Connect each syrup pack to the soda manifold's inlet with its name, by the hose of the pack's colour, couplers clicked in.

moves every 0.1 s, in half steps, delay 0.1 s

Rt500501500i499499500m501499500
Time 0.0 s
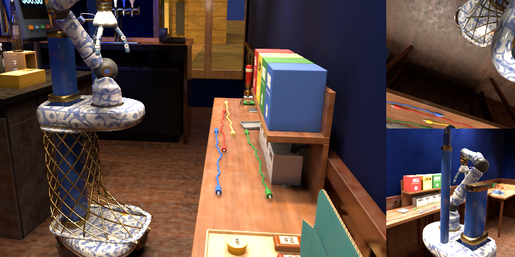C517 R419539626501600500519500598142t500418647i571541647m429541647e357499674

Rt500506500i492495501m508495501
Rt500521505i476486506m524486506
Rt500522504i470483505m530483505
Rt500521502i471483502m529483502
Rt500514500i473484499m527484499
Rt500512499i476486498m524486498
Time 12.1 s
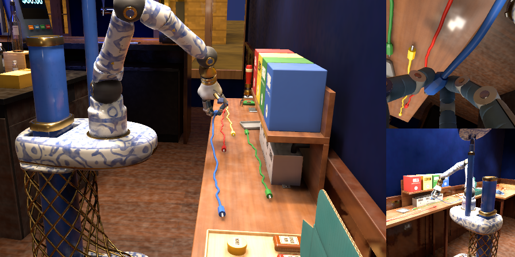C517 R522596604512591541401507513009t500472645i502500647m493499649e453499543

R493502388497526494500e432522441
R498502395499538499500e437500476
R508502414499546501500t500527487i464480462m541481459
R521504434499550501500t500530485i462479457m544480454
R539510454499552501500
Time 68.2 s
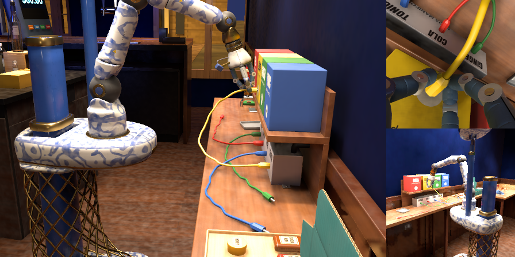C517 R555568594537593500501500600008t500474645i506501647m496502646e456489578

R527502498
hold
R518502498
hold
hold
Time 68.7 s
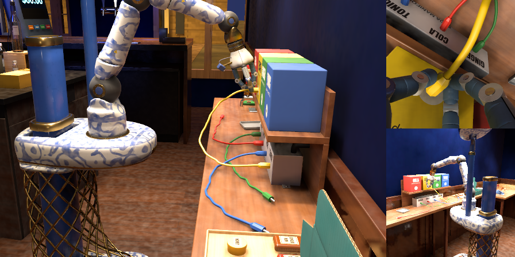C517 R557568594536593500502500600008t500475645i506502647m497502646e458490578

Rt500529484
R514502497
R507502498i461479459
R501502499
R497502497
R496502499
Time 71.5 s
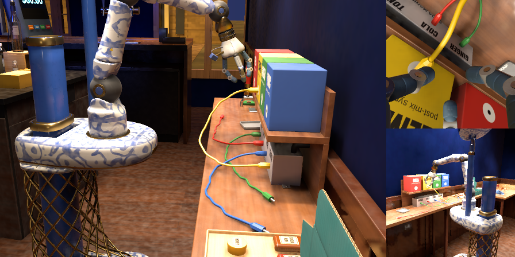C517 R548559602538592506488499599044t500471646i525514647m472516647e447487580

R482544626503456500500
R485550626506456500500
R485554626506456500500
R483556625506456500500
R484558623504456501500
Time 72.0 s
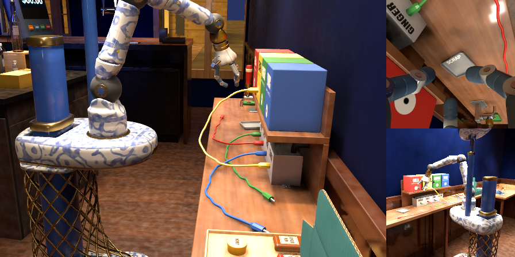C517 R544569631533592520455497589041t500472646i525514647m475514647e453488583

R484562621504456501500
R486568619506456500500
R487572618506456500500
R489572616504456501500
R487572618504456501500
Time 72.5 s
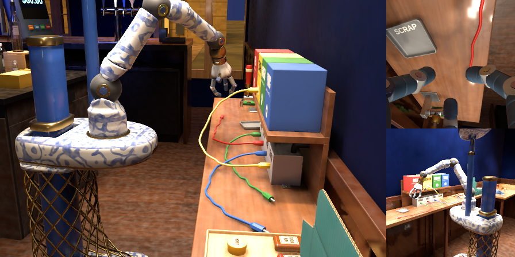C517 R539586663522591534424494565041t500472646i525514647m475514647e471498589

R487574615504456501500
R487580612504458501500
R490584606503462500500
R495584584504472498500
R499578559504482498500
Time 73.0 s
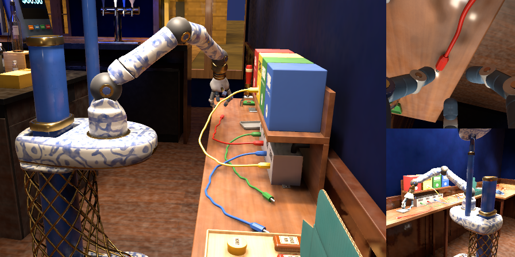C517 R535607695504591542405491529041t500472646i525514647m475514647e490518603

R502562535503490500500
R502544521
R502524510501498499500
hold
hold
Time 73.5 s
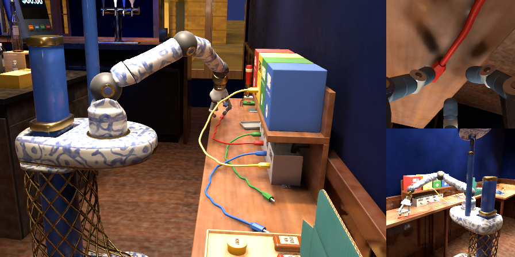C517 R535619702501590543403491522041t500472646i525514647m475514647e495531611

hold
Rt500489500i492495500m509495500
Ri491495502m509495502
Ri491495501m509495501
Ri490494500m510494500
Ri490494498m511494498
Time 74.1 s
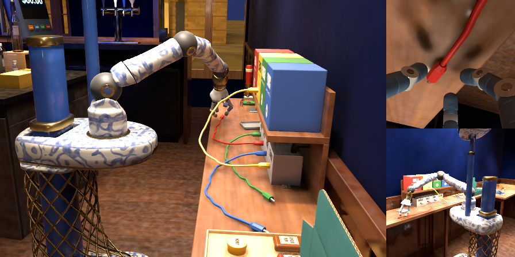C517 R535619702502590543403491522038t500462647i519510648m481511648e495531610

hold
hold
hold
hold
R500510506500502500500t500505500i495498500m504498500
R500520511499504501500
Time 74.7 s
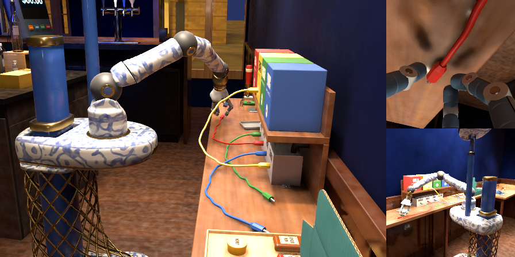C517 R535619702502590543403491522022t500461646i508504647m493504647e495531610

R502524513t500505500
R502522507t500505500
R501516501t500505500
R500510500t500505500
Rt500505500
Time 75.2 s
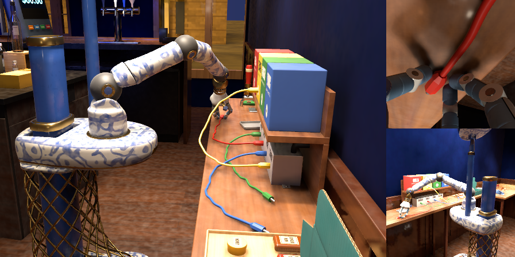C517 R535625704502590543403491524014t500469646i506503648m493503648e496534613

R499504501t500501500i496499498m504499498
Rt500512495i482490487m519490487
R499504501500500500500t500524489i469482472m532482472
Rt500532482i461479458m539479458
Rt500531484i462480460
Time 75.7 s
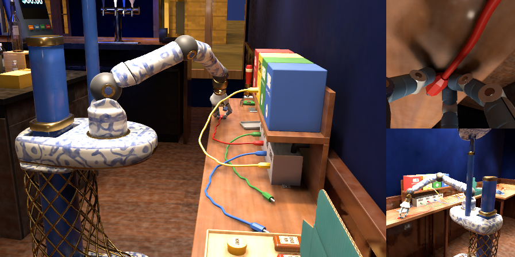C517 R535625704502590543403491524009t500473645i505501647m495502647e496534613

Rt500528486i464481464m536481463
Rt500522490i469484472m531483472
R500496500t500527487i465481465m536481465
R500476500500504500500t500530484i462480460m538480459
R500450497500508500500t500528486i464481464m536481463
R500428486499518499500t500522490i469484473m531484472
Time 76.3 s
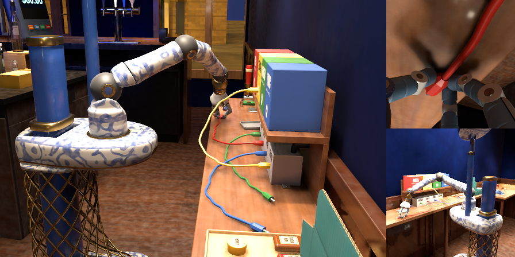C517 R535624704503590543404491525008t500474645i505501646m495501647e496533613

R502418472499526499500t500521491i470485474m530484474
R504416443499538499500t500522490i469484472m532483472
R508420419497546497500t500526488i466482467m535482467
R508422405497550497500t500529485i463481462m537480462
R508424405496552499500t500530484i462480460m538479459
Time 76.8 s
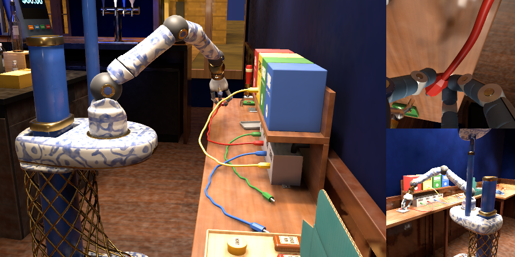C517 R537604693515591539413493550008t500474645i505501647m495501647e485514607

R509426404496552499500
R509426404496552499500
R508424402496552499500
R509424404496552499500
R509426404496552499500
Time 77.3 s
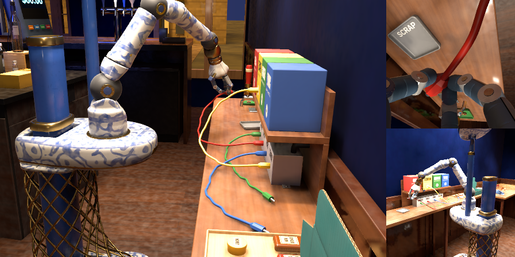C517 R539587671531591528441495581008t500474645i504501646m495501647e466496598

R509426404494552500500
R511428405493552499500
R516438411494550497500
R524470429496542499500
R533502451497530500500
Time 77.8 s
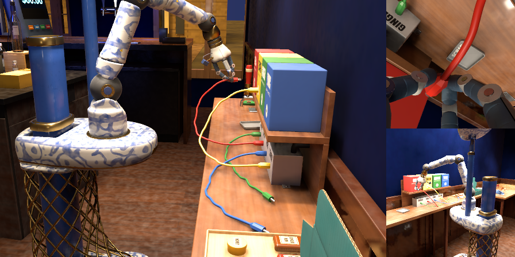C517 R542566643541591507487499599008t500474645i504501646m495501647e453489593

R532522478497518500500
R524526492497510500500t500525488i467482468m534482468
R513518498t500521491i471485475m530484474
hold
Rt500521491
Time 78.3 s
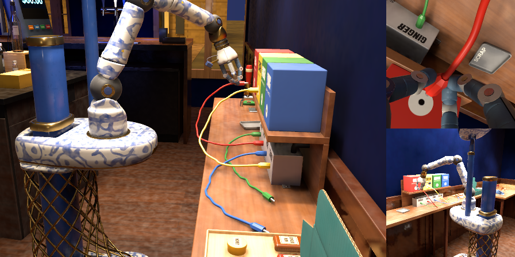C517 R549570637542591499503500600008t500474645i505501647m495501647e457491595

hold
hold
R506494500
R513490501500500503500
R517490500500500506500
R518494498
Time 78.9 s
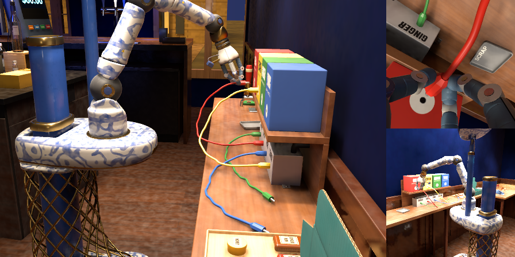C517 R550569637541591499503500600009t500473645i505501647m495501647e458491595

R517496500
R514498500
R511500500
R507500498
R507498498
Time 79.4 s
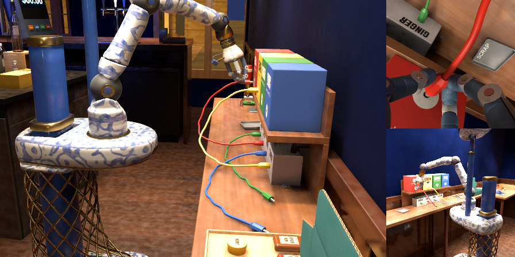C517 R554568637539592499503500600009t500473645i505501647m495501647e462493595

R508498500
R510500498
R507500498
Rt500524488i467483469m533483469
Rt500527486i465481465m536481464
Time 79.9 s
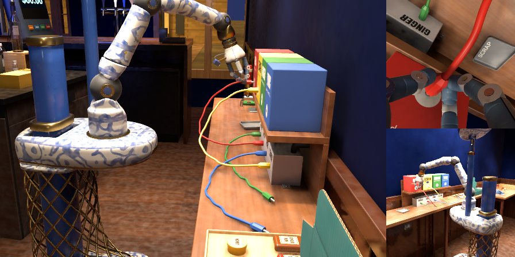C517 R556568637539592499503500600009t500473645i505501647m495501647e463494596

Rt500530484i462480460m538480460
R504500498
R507502498
R513502498
R518502495
R521502495
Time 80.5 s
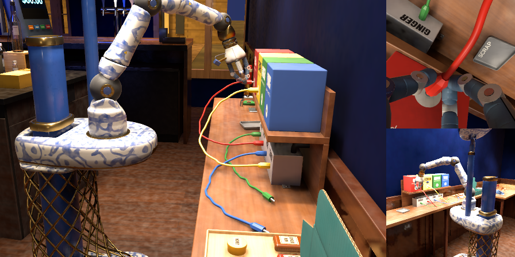C517 R556568637539592499503500600008t500474645i505501647m495501647e464494596

R520502497501500501500
R523500497
R525502497
R528502497
R528502497
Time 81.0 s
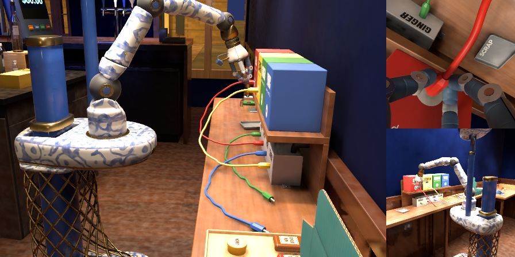C517 R558568636538592499504500600008t500474645i505501647m496501646e467496596

R527502495500498497500
hold
R517504497i460480459
hold
hold
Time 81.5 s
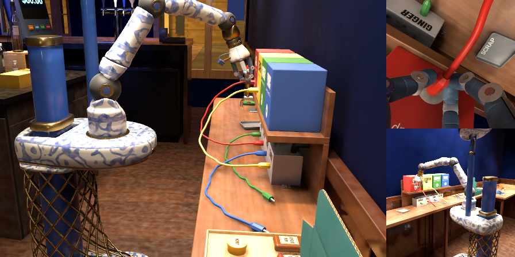C517 R560568636538592499504500600008t500474645i507501647m497502646e468496596

hold
R511504497
R503504497
R500504497
R497502497
R497502497
hold
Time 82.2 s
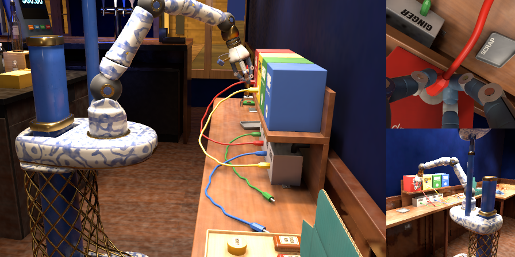C517 R560568636539592499503500600008t500474645i506501647m496502647e466496596

hold
R500498500
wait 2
R499500499
Rt500519492i473486479m525486479
R497502500t500503499i495497497m505497497
Rt500499500i501500500m499500500
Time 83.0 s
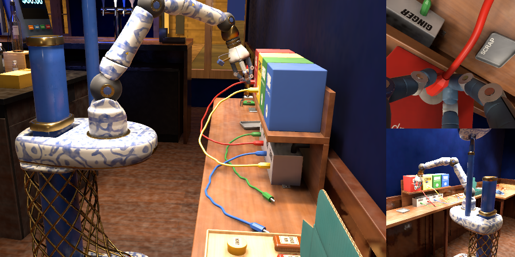C517 R560568636539592499503500600008t500474645i506501647m496502647e466496596

Rt500499500i502500500m498500500
Rt500499499i503500499m498500499
Rt500498500i502501499m498500499
Rt500492500i508505499m491505499
Rt500488501i513510500m482510499
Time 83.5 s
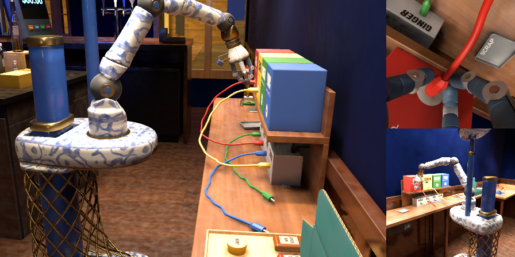C517 R559568636539592499503500600015t500471645i509502647m493503647e466495596

Rt500491501i515511500m481511499
Rt500497501i510508500m489507500
Rt500502501m490506502
R504500501t500504501m490505503
R500496503t500504500m488505503
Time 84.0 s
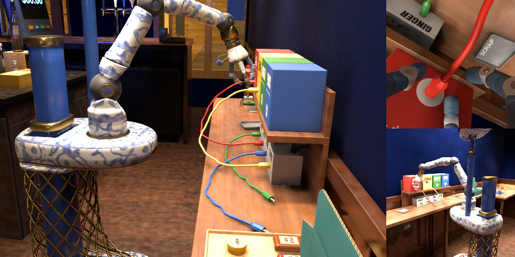C517 R559568636539592499503500600042t500462646i524514646m482512644e466495596

R493486504t500504500m487505503
R482470505500502500500t500504500m487505503
R473448502500504500500t500504500
R463442484500506500500t500504500m496501501
R455464440501510499500t500504500m504498499
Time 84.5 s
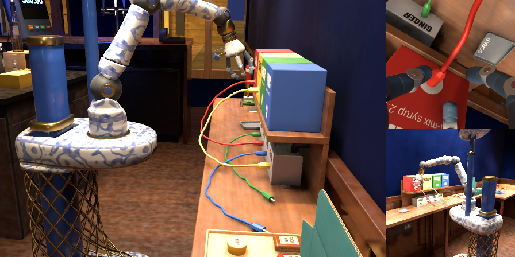C517 R554561637540592498505500600048t500468647i525514646m469517648e462493595

R450494399503512500500m506497499
R450518378503514500500m506498499
R456532375501514501500
R459538375501514501500
R462538372500514500500
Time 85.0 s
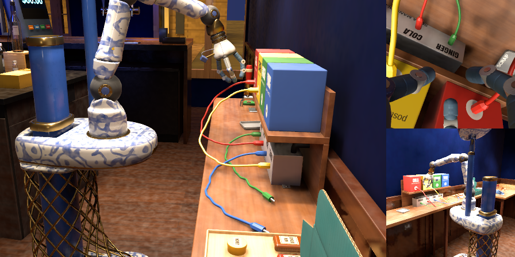C517 R544562613540591496514498599041t500472647i525514646m475515647e445486586

R467536372500514500500
R474536370500514500500
R481538369500514500500
R486538367500514500500
R488538370500514500500
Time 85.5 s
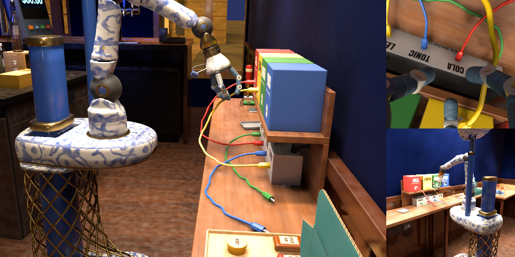C517 R536573576540591492528496596041t500472647i525514646m475515647e436484581

R490538369500514500500
R490538369500514500500
R490538369500514500500
R490538369501514499500
R490538369500514497500
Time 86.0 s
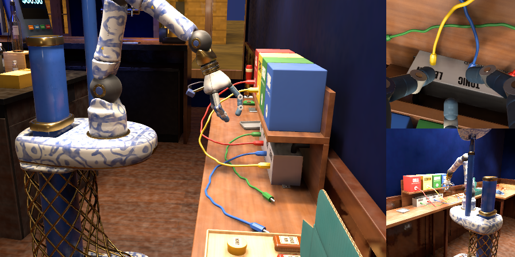C517 R534582545539591489538495592041t500472647i525514646m475515647e442486576

R488538367499514499500
R493536369499512499500
R496538369501512499500
R501538368501514499500
R510538368499514499500
